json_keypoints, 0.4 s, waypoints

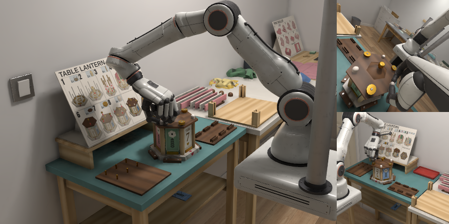R 541 88 144, -5 -2 -100, -94 -33 5, 2, tips 25 49 155, 26 81 157, 9 63 94, -14 60 84, -31 58 76. Base. Camera -338 1160 720, 58 -73 -35, -79 -61 -3
{"arm": {"points": [546.4, 90.4, 264.2, 550.9, 91.9, 143.8, 530.3, 84.6, 144.9], "thumb": [24.7, 48.7, 154.7], "index": [25.7, 80.7, 157.3], "middle": [9.2, 62.9, 94.3], "ring": [-14.4, 59.5, 84.0], "little": [-30.5, 57.5, 76.2]}, "base": [0.0, 0.0, 0.000]}

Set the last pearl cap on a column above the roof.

{"arm": {"points": [547.6, 90.2, 269.0, 553.6, 92.2, 148.5, 529.7, 83.6, 149.9], "thumb": [24.7, 45.7, 154.9], "index": [25.6, 82.5, 157.4], "middle": [9.2, 63.0, 94.4], "ring": [-13.9, 59.2, 84.4], "little": [-29.9, 57.4, 76.2]}}
